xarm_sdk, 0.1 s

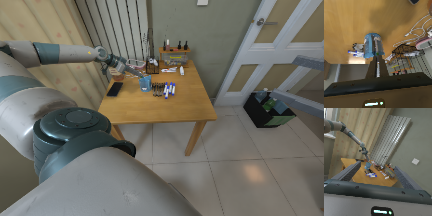R 539 -13 390, 7 100 -7, 95 -4 30, 128. L 515 640 126, 70 -21 -68, 29 96 0, 9. Camera 111 55 569, 49 45 -75, 68 -74 0
right.set_servo_cartesian([539.1, -13.5, 390.1, 103.4, -71.9, 163.3])
right.set_gripper_position(850)
left.set_servo_cartesian([514.6, 640.4, 126.3, -179.9, 47.1, 163.5])
left.set_gripper_position(57)

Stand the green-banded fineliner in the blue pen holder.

right.set_servo_cartesian([539.0, -13.4, 390.1, 103.2, -71.9, 163.5])
left.set_servo_cartesian([514.7, 640.5, 126.6, -179.9, 47.1, 163.5])
left.set_gripper_position(322)
